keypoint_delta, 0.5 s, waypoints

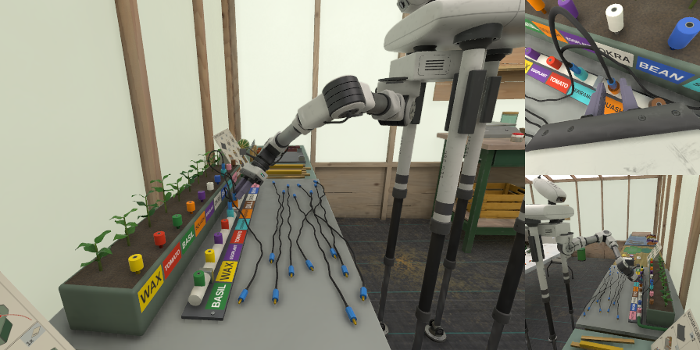R -101 331 883, -63 69 -35, -49 0 87, 26. Base. Camera 413, -1 28 96, 100 2 0

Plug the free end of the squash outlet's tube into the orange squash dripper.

R528416482503523530517524546 B500500500
